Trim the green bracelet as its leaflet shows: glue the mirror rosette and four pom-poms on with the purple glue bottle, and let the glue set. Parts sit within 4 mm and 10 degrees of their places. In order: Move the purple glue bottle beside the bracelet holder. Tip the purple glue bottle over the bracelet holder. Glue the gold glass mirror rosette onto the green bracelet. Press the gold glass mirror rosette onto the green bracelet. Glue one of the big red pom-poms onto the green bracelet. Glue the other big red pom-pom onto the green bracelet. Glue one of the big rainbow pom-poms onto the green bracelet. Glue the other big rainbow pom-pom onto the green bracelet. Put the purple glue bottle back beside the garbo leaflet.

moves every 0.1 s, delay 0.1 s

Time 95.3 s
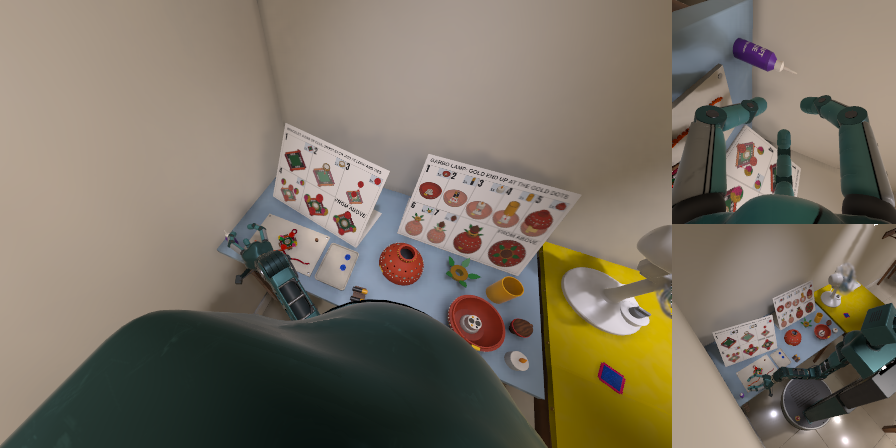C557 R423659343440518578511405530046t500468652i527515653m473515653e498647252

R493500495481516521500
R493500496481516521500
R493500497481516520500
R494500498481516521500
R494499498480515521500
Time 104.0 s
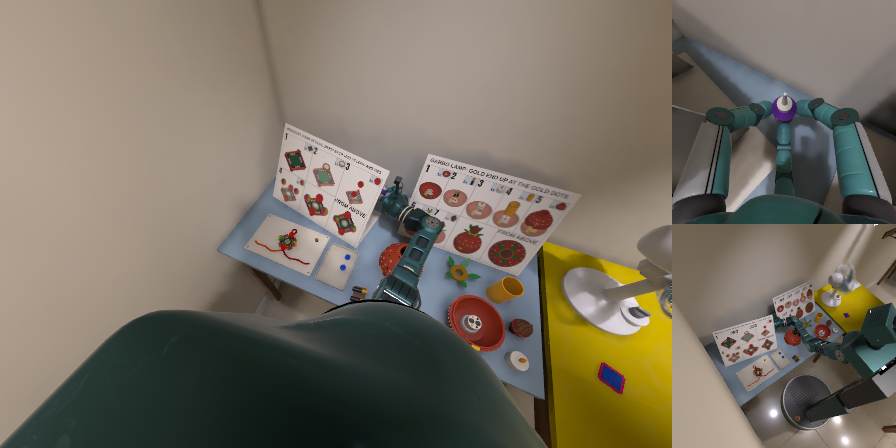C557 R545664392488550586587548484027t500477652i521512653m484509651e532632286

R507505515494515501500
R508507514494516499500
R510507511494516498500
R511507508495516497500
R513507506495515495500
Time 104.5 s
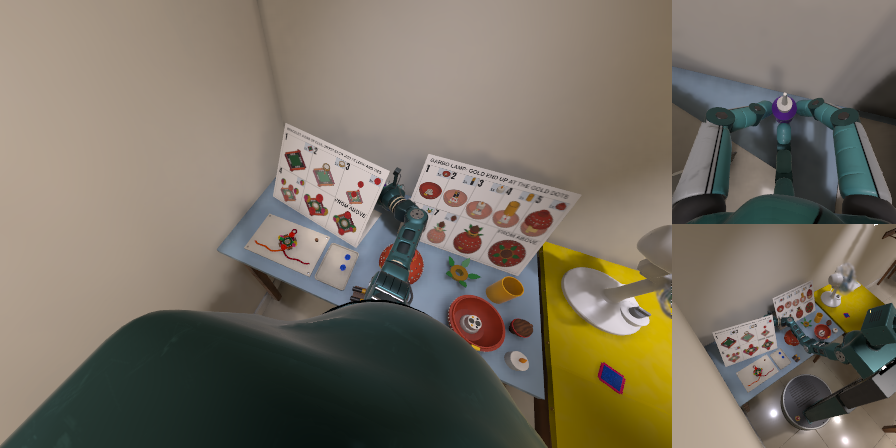C557 R550667399509559581579545459027t500477652i521512653m484509651e528632287

R513508503495515495500
R514507502496514496500
R513508500496513497500
R509505500497510498500
R506503499499506499500
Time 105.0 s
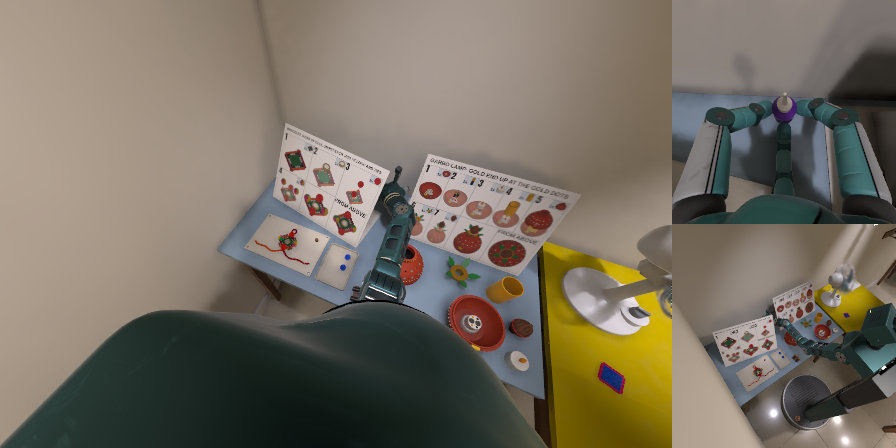C557 R557671401533564570568536436027t500477652i521512653m484509651e525632289

R503501499500503500500
hold
hold
R501501500499502501500
R502501500498504502500
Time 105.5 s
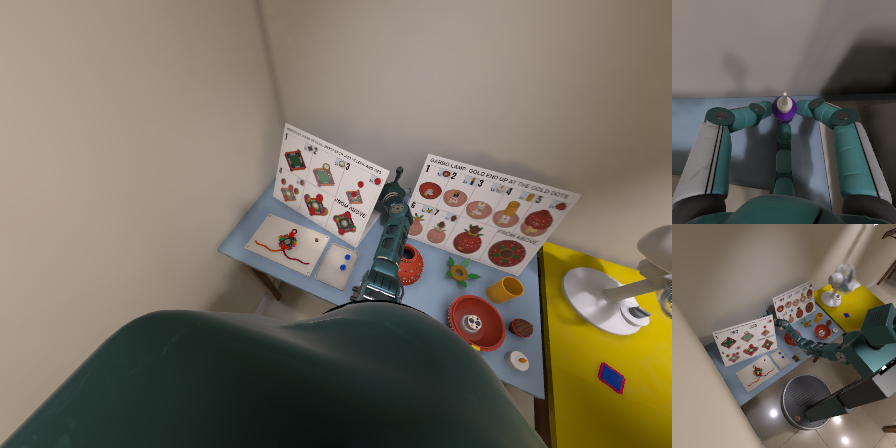C557 R559672400537564567564535431027t500477652i521512653m484509651e524632289

R504501500496507503500
R505501499496508504500
R504502499496507504500
R503503499497506503500
R502503500498504502500
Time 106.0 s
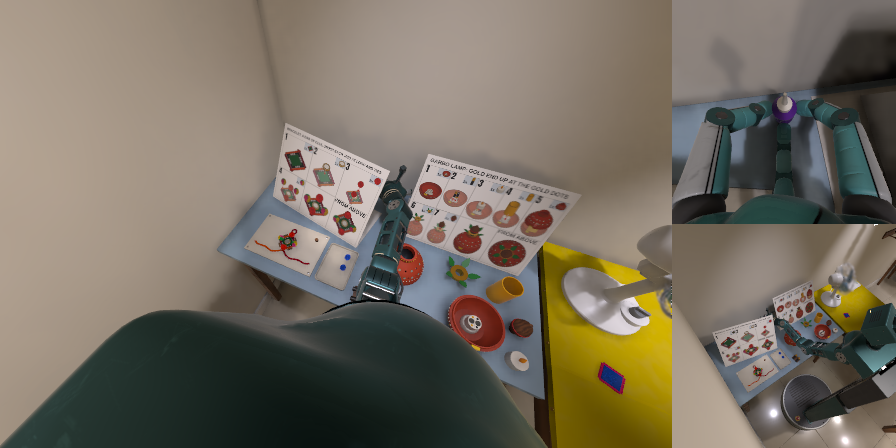C557 R561673400540570559554534423027t500477652i521512653m484509651e524631291

R501504500t500503499i497497499
Rt500501500i499499500
Rt500499500i501500500m499500500
Rt500499500i501501500m499501500
Rt500498500i502501500m498501500
Rt500497500i502501500m497502500
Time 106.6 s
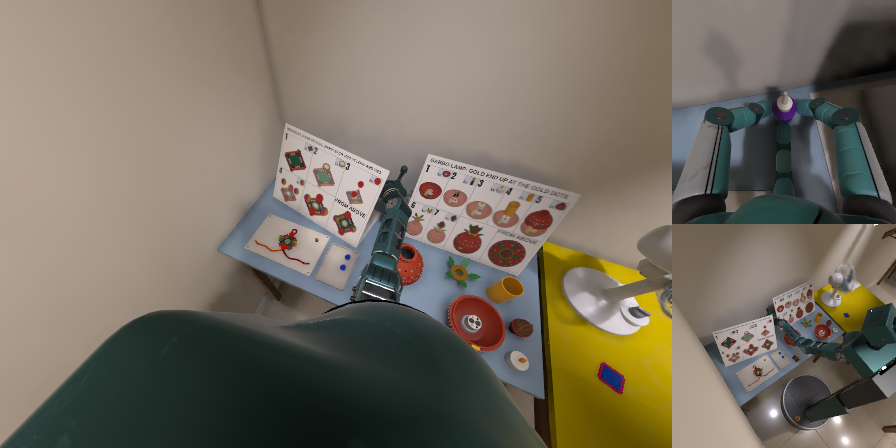C557 R562675400541572556551533421029t500476652i522513653m484509651e524631292

Rt500494500i504503500m493504501
Ri504503499m492505501
Rm493504501
Rm495503501
Rt500499500
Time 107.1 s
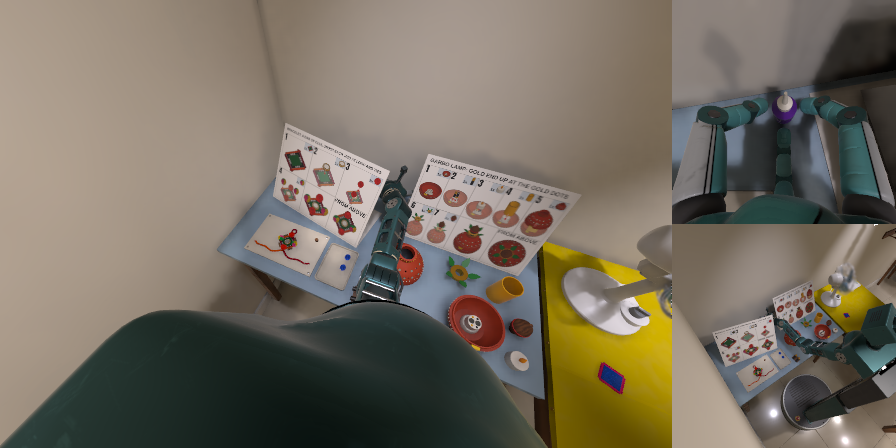C557 R562675400541572556551533421043t500469652i527515652m475514652e524630292

hold
hold
R499499498498498500500
R497497497496497501500
R496496495493495502500
R495495493490492503500
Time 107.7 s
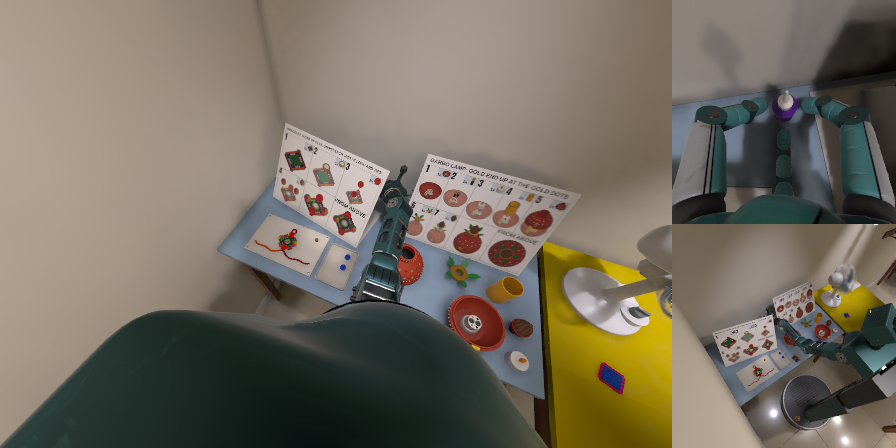C557 R561674399539574555553531421046t500469653i527516652m473515652e524631292

R494495492489491503500
R492496492490490504500
R491496492492489504500
R491496492494489504500
R490497492496488504500
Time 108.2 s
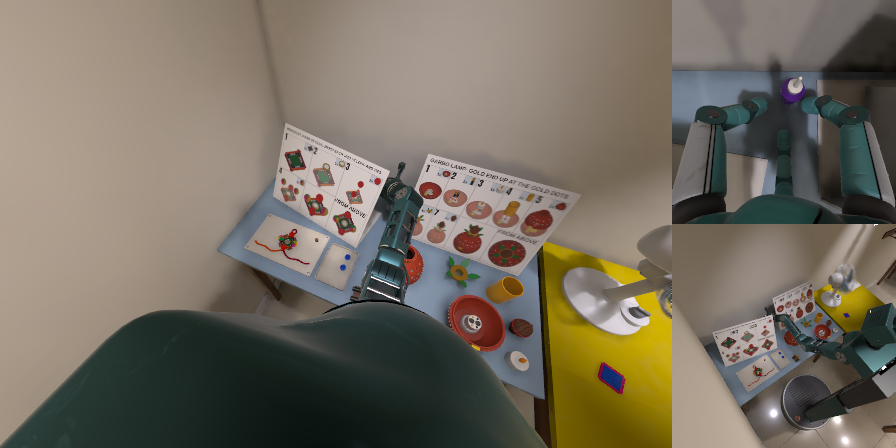C557 R557672395526584547564522426046t500469653i527516652m473516652e527628294

R489499492498488505500
R489499492500488505500
R489500491503488505500
R488500491505487505500
R488501491507486505500
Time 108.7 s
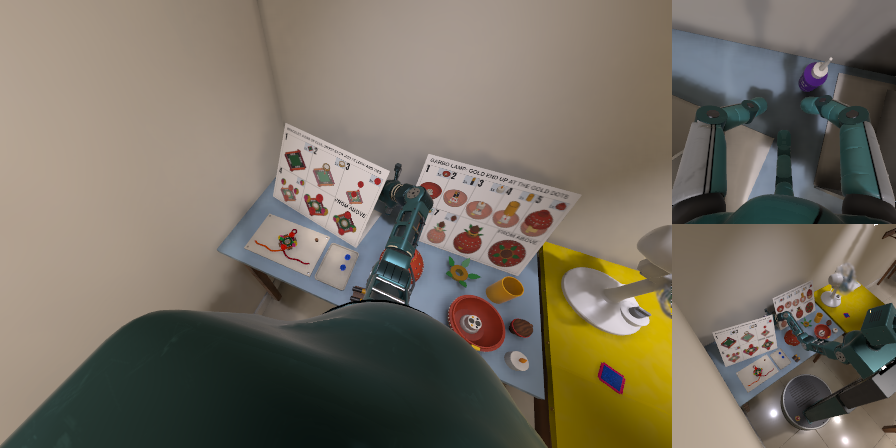C557 R551671390509586550577526441046t500469653i527516652m473516652e529628292

R490499491509487504500
R491499491510488503500
R492498491511488502500
R494498491511488501500
R495497491511488501500
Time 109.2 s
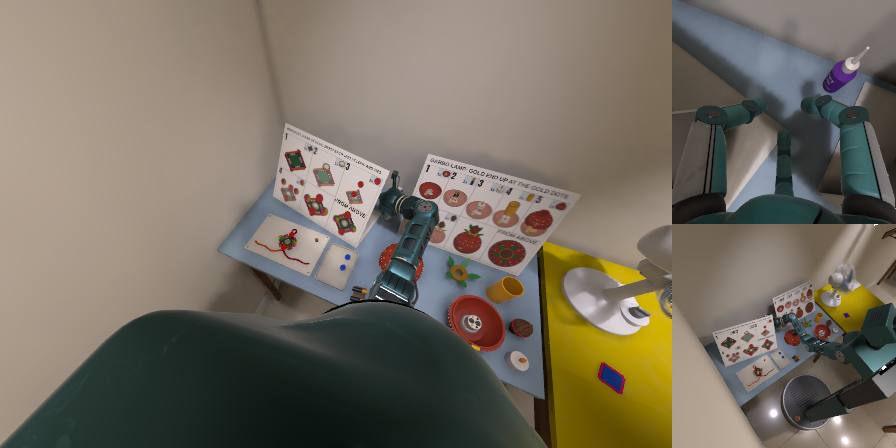C557 R545670386489575565587539469046t500469653i527516652m473516652e532632286

R496496491512488500500
R498496490512488498500
R500497489511488497500
R501497489510489496500
R503497488509489494500
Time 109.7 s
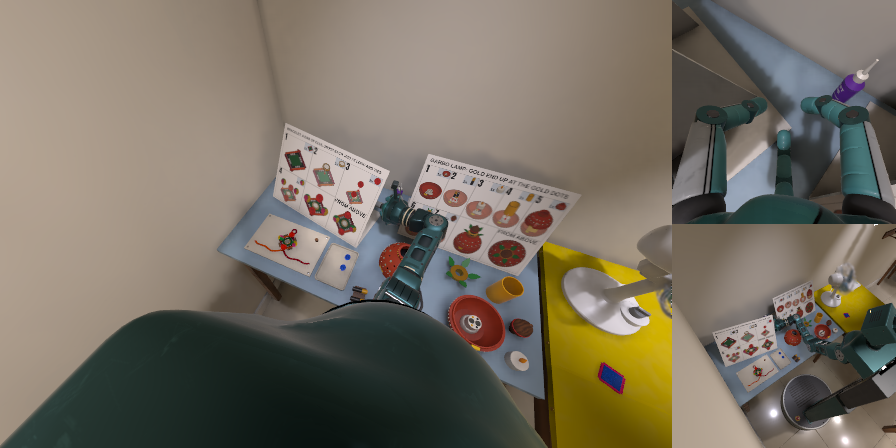C557 R543668381476561575592540497046t500469653i527516652m473516652e534632283

R504496487507489492500
R507494486506489491500
R508492484504491492500
R510489482502495494500
R509485482500499497500
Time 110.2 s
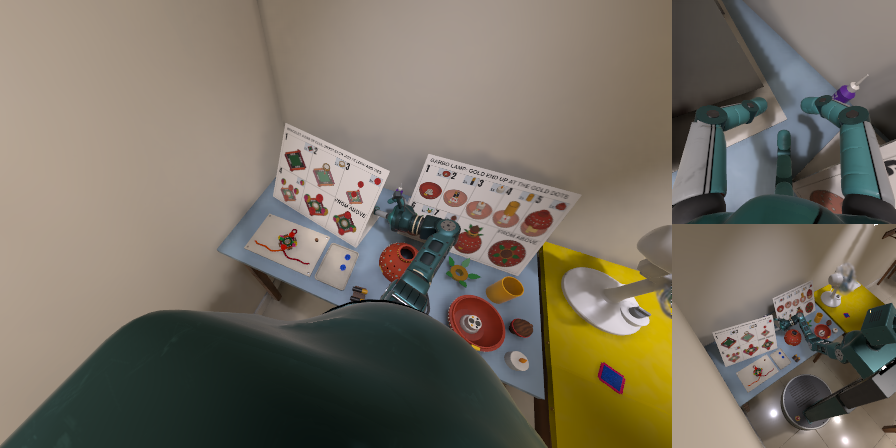C557 R545665374471556578595527516046t500469653i527516652m473516652e537632282

R507481482499503501500
R504477482498507504500
R502475481498509505500
R500473480499511506500
R498472479500512506500
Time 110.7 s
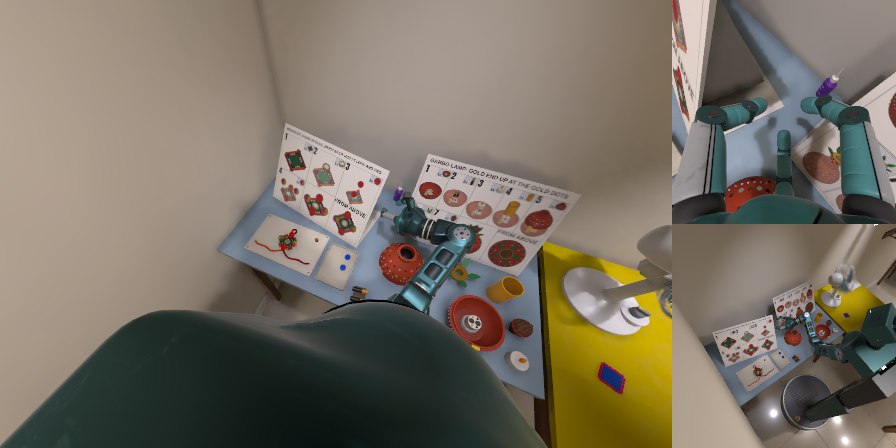C557 R549655364475557578595529509046t500469653i527516652m473516652e534637274

R497470477502513506500
R496468475503513506500
R496468473504513506500
R495469474505512505500
R497476480504510504500
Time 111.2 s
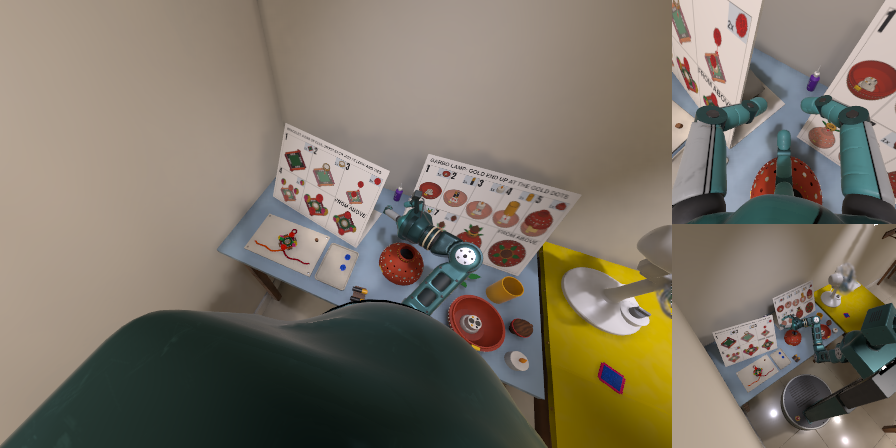C557 R548639351489553584591539488046t500469653i527516652m473516652e525643261

R498484487503506503500
R499493495502503501500
hold
hold
R500500500
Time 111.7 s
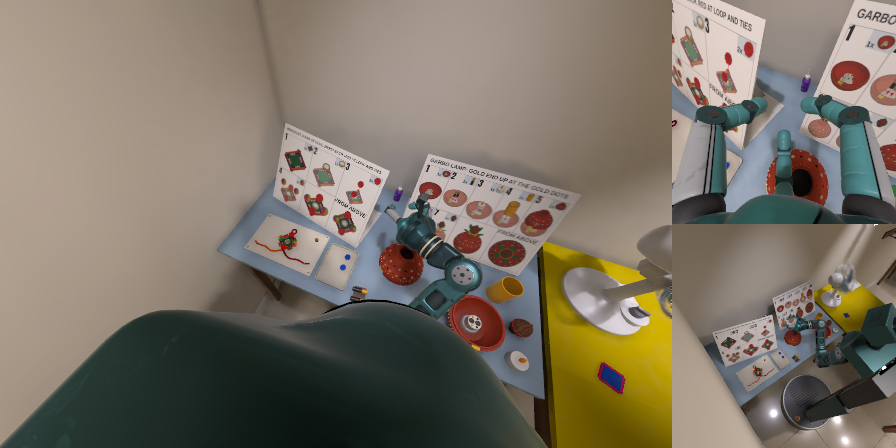C557 R547631345496548587588543480046t500469653i527516652m473516652e521645256

hold
hold
hold
hold
hold
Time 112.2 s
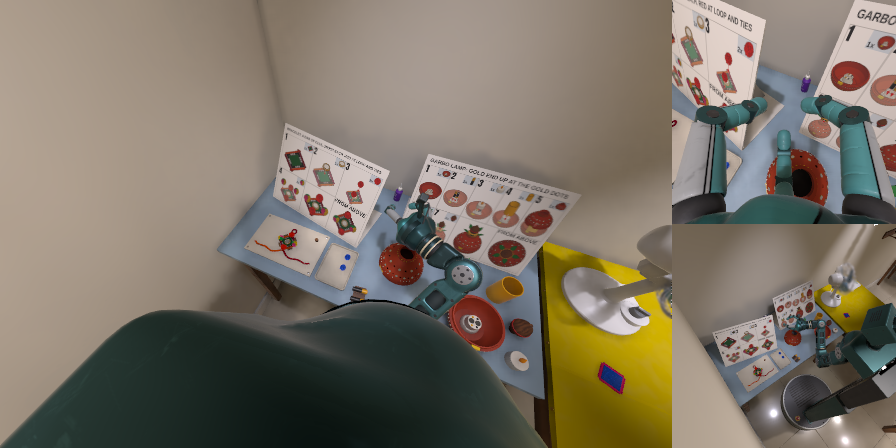C557 R547631345496548587588543480046t500469653i527516652m473516652e521645256

hold
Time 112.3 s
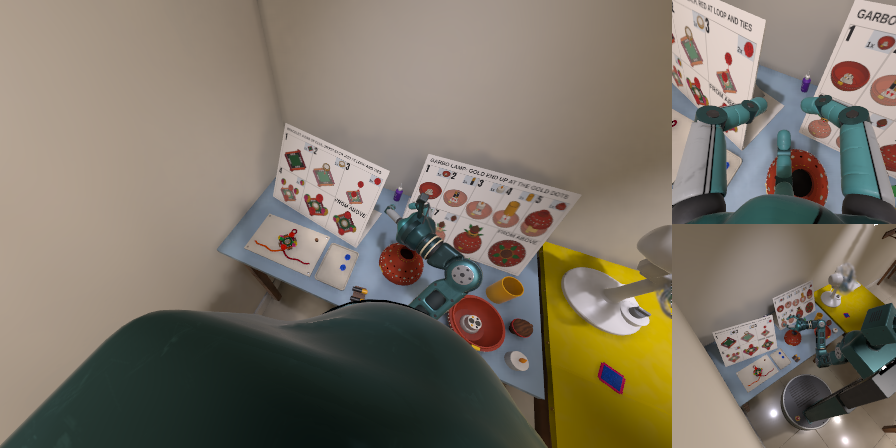C557 R547631345496548587588543480046t500469653i527516652m473516652e521645256

hold
hold
hold
hold
hold
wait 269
done
